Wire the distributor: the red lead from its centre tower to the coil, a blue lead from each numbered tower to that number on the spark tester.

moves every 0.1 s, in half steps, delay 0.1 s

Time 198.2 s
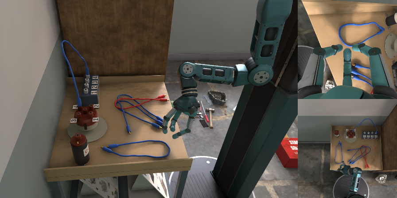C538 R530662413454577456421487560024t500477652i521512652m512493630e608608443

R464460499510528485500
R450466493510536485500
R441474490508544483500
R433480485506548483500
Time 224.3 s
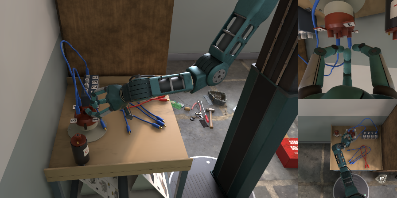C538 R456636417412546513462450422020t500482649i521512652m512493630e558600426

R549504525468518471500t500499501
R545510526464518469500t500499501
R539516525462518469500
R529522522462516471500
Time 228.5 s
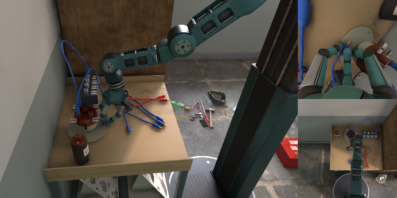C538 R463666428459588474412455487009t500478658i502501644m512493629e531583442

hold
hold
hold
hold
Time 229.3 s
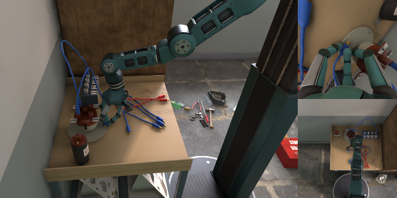C538 R463666428460588474411455487009t500478657i502501644m512493629e531583442

R506508499
R520508501
R532502502
R544500506
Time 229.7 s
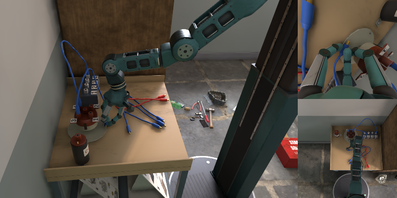C538 R465667428459587474412455487009t500478657i503501644m512493629e535587442

R544500506
R532500504
R520500505
R508500503
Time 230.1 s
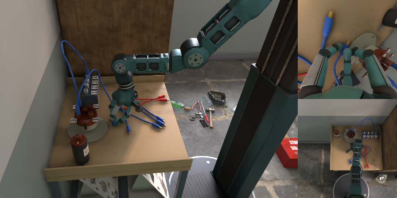C538 R473666429459587474412454487010t500478658i502501644m512493629e545594443

R502500500
hold
hold
R500500498505502497500
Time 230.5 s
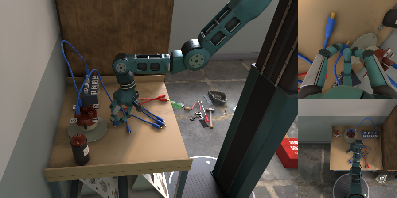C538 R473666429459587474412455487010t500478658i503501644m512493629e546595443

R501502496507506491500
R499502494512510484500
R499504492517514480500
R499504492517512482500
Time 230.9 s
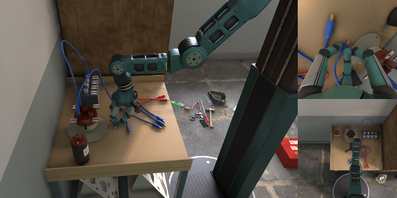C538 R474667429465592481408462489010t500478658i503501644m512493629e543593442

R501502494512508487500
R502502498505504493500
hold
hold
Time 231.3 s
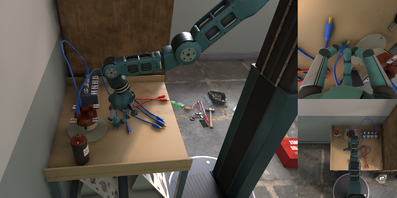C538 R474667428471595490405471491009t500478658i503502644m512493629e536587438

Rt500501498i509505506
Rt500482498i514508504
Ri513507502
Ri513507501
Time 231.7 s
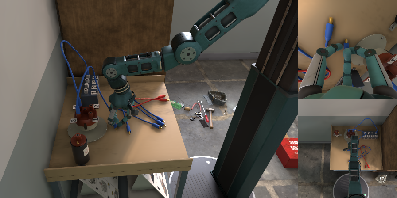C538 R474667428471595490405471491020t500472656i511506648m512493630e536587438

Rt500490500i509505502
Rt500490499i505503502
Rt500489498i501501501
Rt500489498
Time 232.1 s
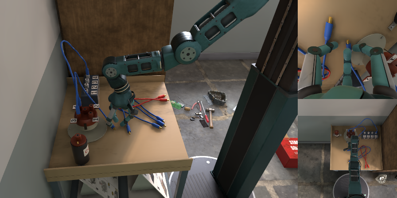C538 R474667428471595490405470491034t500462654i521512650m512493630e536587438

Rt500490498i499499500
Rt500490497
Rt500491497
Rt500491497
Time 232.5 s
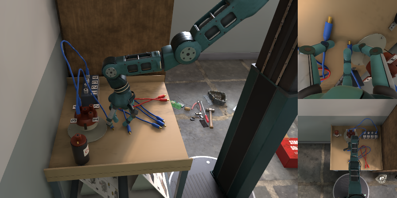C538 R474667428472595490405471491040t500452650i520512650m512493630e536587438

Rt500491497
Rt500492497
Rt500492496
Rt500493497
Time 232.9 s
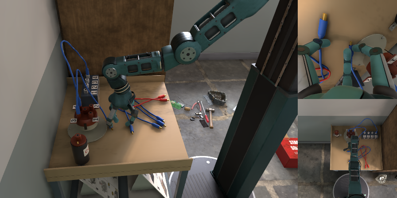C538 R474667428472595490405471491046t500443646i520511650m512493630e536587438

Ri499500501
Rt500498499i499500502
hold
Ri499499502
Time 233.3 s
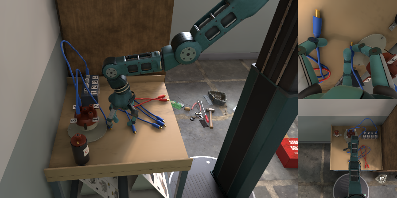C538 R474667428471595490405471491049t500438643i520511651m512493630e536587438

hold
hold
hold
R496498501502500500500
R490496503504498503500
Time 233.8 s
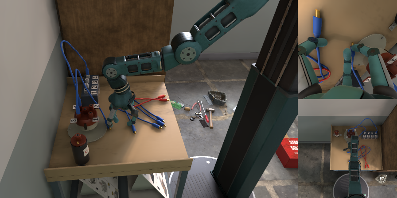C538 R474667428471595490405471491048t500438643i519511653m512493630e536587438

R481494504505496505500
R477492505507496505500
R479492505507496505500
R485496504505498505500
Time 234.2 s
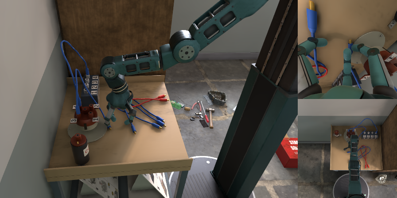C538 R471666429469595492406469488048t500438643i519511653m512493630e534585438

R494498501
hold
hold
hold
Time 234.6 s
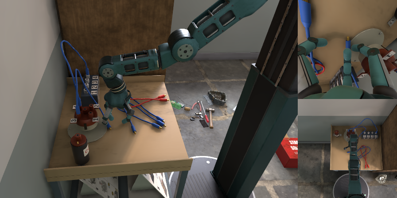C538 R469665429467594494407467487048t500438643i519511653m512493630e533584437

Rt500509503
Rt500528503
Rt500526504
Rt500526501
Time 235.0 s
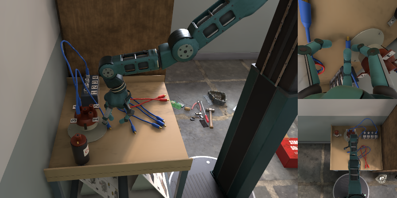C538 R469665429467594494407467487037t500455647i519511653m512493630e533584437

Rt500526498
Rt500521498
Rt500512499
Rt500503501
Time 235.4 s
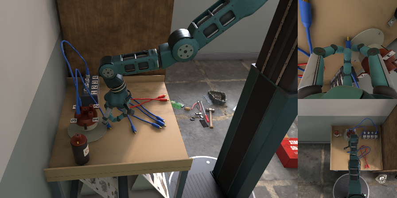C538 R469665429467594494407467487017t500484646i519511653m512493630e533584437

Rt500499502
hold
hold
Rt500498501i502501500
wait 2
Rt500499500
Rt500499501
Rt500499501
Rt500499501
Rt500499501
Rt500499501
Rt500499501
Rt500498501
Rt500498501
Rt500497501
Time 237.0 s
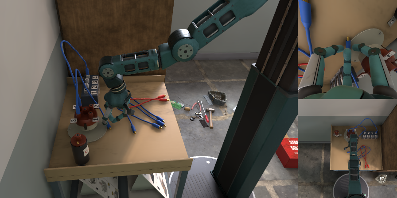C538 R469665429467594494407467487022t500479651i520512653m512493630e533584437

R500498502t500497501e502508500
Rt500498501e506522501
R500500500e510534501
Re510540501
Re508538501
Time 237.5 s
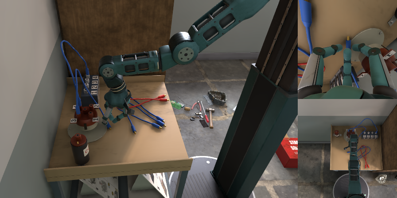C538 R469665429468594494407467487024t500476652i520512653m512493630e534588437

R500502500e506528501
Re502514500
hold
hold
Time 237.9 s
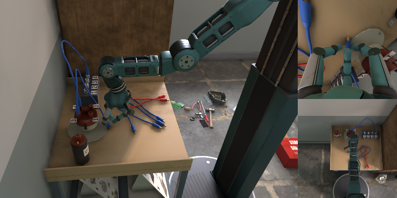C538 R469666429468594494407467487024t500476652i520512653m512493630e535594437

R496504499497498495500
R492510499495496493500
R488512500493496491500
R492512501493496491500
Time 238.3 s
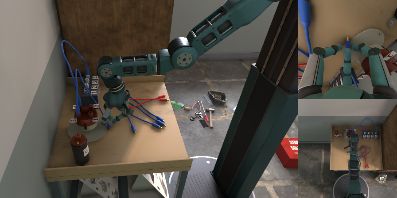C538 R468666429470595492406469486024t500476652i520512653m512493630e532591438

R494506501
R500502500498500498500
hold
hold
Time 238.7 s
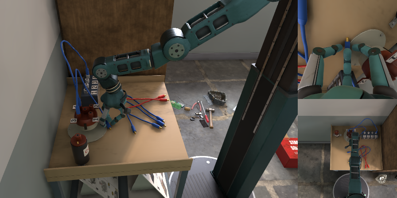C538 R467668429474596489405473485024t500476652i520512653m512493630e527584438

Rt500510500i492495500
Rt500512500i480489490
Ri479488488
Ri479488486
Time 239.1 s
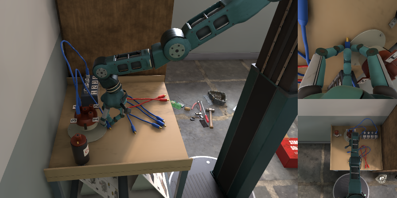C538 R467668429474596489405473486014t500484653i513508651m512493630e527584438

Rt500508498i480489485
Rt500514495i481489484
Rt500518492i483490483
Rt500518490i489494491
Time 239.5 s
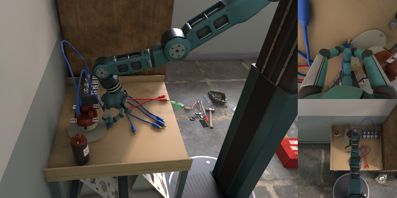C538 R468668429475596489405473486002t500487654i500500643m513493628e527585438

Rt500518488i492495494
Rt500515489i493496495
Rt500509493
Rt500504498i494496496
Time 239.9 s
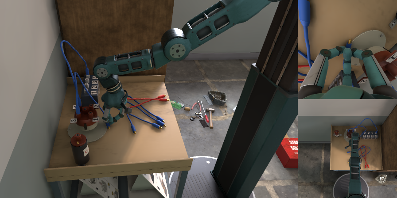C538 R468668429474596489405473486002t500489652i499499642m514492627e527585438

Rt500503499
hold
R498502500t500504498
Rt500508494
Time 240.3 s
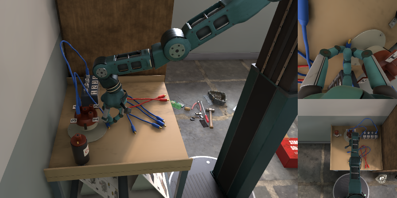C538 R467668429474596489405473486003t500487652i499500642m513492627e527585438

Rt500507495
R500498500t500507494
R502492500t500508495
R504490501t500506497
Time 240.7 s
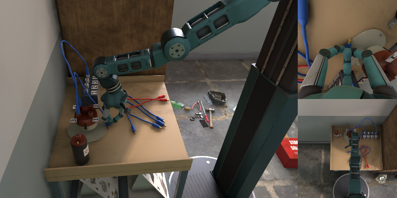C538 R467668429474596489405472486003t500487651i499499642m513492627e527585438

R506488501
R506490501t500505498
R504494501
hold
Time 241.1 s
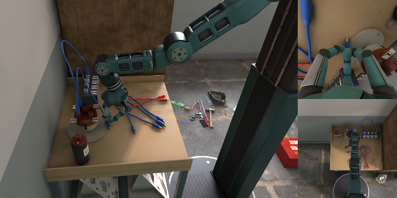C538 R468665429474596489405472486003t500487651i499499642m513492627e529588439

hold
hold
Rt500501497i499499502
Rt500495498i519511510
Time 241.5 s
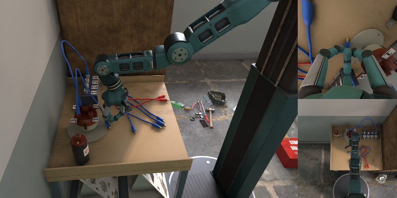C538 R468665429474596489405473486003t500487652i499500643m513492627e530588439

Rt500496498
Rt500498498i517510506
Ri509505502
hold
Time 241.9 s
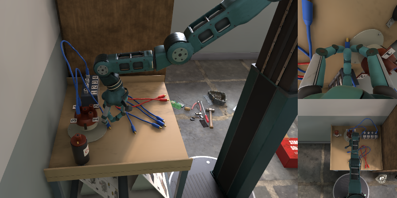C538 R468665429474596489405473486016t500484649i517510652m512493630e530588439

hold
hold
Rt500499501
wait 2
R498500500506502501500
R498500500514506504500
R496500499523510507500
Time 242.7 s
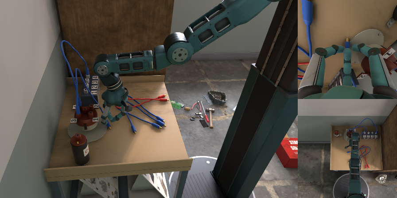C538 R468665429474596490405473486019t500483649i520511652m512493630e530588438

R496504499527514508500t500499501
R496506501525512505500
R498510502520508505500t500498501
R501512504t500499501
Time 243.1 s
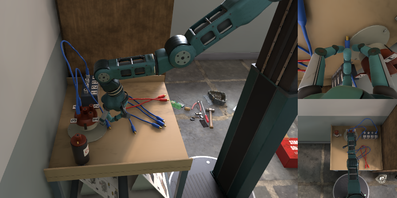C538 R467666430469595508405470489019t500482650i520511652m512493630e530588434

R509512507
R516508512498500498500t500499501
R522502513495498493500t500499501
R525502511488494484500t500498501i501500500
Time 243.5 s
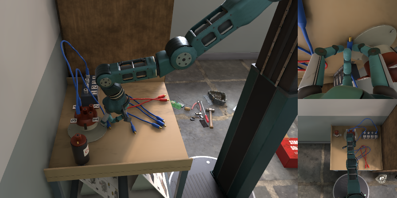C538 R468668431469594513405470489020t500481651i520512652m512493630e532590433

R523502511483492479500t500498501
R519502511485492480500t500498501
R513502508488494484500
R508500503493496491500
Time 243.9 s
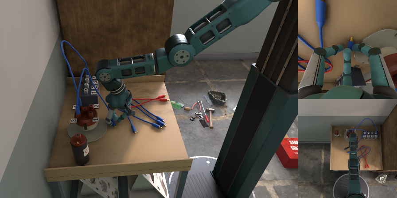C538 R473669434480598502403480487022t500479652i521512652m512493630e530588437

hold
Ri499500500
hold
hold
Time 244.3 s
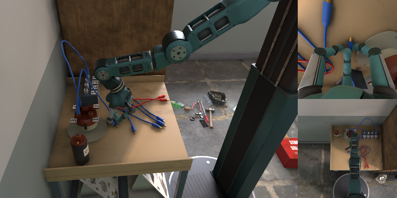C538 R474669434484599499402484486023t500478653i521512652m512493630e528586438

hold
hold
hold
hold
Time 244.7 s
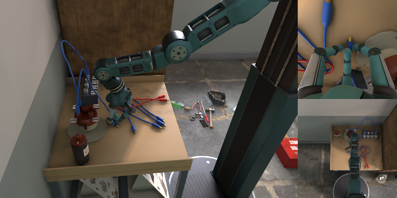C538 R474669434484599499402484486023t500478653i520512652m512493630e528586438

hold
hold
R498500498498504500500
R496500497498508498500
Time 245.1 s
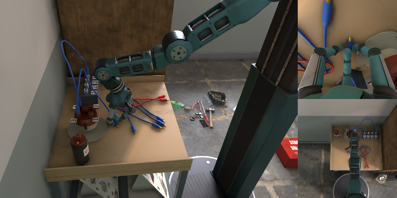C538 R474669434484599499402484486023t500478653i520512652m512493630e528586438

R496502497498510498500
R496502497500510500500
hold
R500500498500502500500
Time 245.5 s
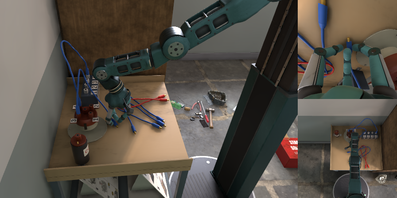C538 R474669433485599499402485492022t500478653i520512652m512493630e526583438

hold
hold
hold
Rt500510500i489494500
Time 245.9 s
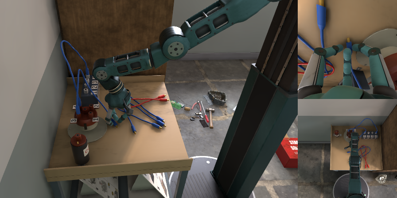C538 R474669433485599499401485493022t500478653i520512652m512493630e525583438

Ri479488489
Ri479488488
Rt500505499i479488486
Rt500510496i480489485
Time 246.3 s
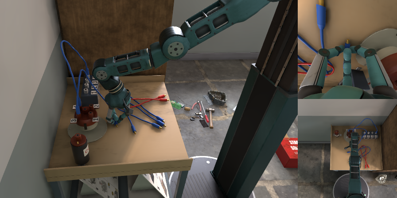C538 R473669433484599499401484493011t500483654i510506649m512493630e525583438

Rt500515493i481489484
Rt500520490
Rt500525486i481489485
Rt500530482
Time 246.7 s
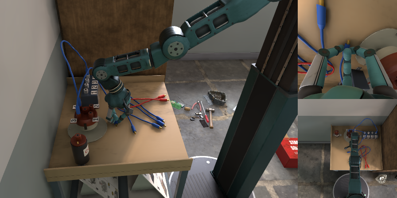C538 R474669433485599499401485493010t500482655i508505648m512493630e525583438

hold
hold
hold
Rt500506497
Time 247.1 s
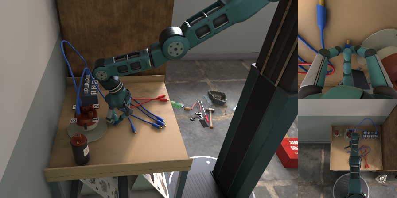C538 R474669433485599499401485493010t500485653i510506648m512493630e525583438

Rt500511494
Rt500516490
Rt500520489
Rt500524487
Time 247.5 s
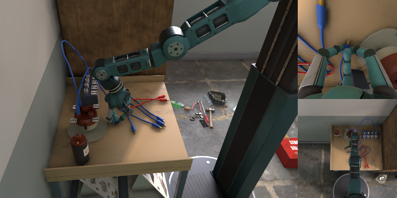C538 R474669433484599499401484493010t500482654i507504648m512493630e525583438

Rt500529484
hold
hold
hold
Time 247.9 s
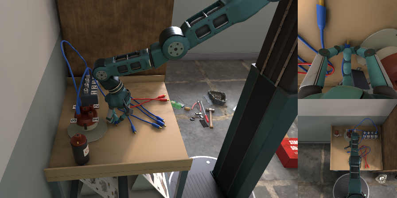C538 R474669433485599499401485493009t500485654i509505648m512493630e525583438

Rt500509494
Rt500512492
R500498500t500514491
R500498500499500504500t500521489
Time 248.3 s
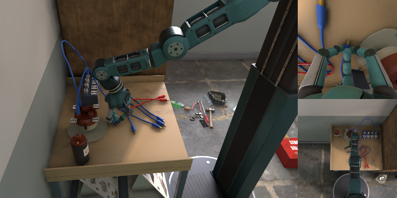C538 R474669433484599499401484493010t500482654i507504647m512493630e525583438

R502494500499500510500t500527485
R504490503498500516500t500531483
R506484503497500522500
R506480503498500530500
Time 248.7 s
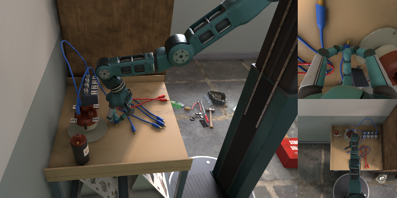C538 R474668433479598499403479493009t500484654i508504647m512493630e532591438

R507474505499500536500t500511493
R507468509501500538500t500513492
R504462519505498541500t500514491
R500454530510496544500t500520489
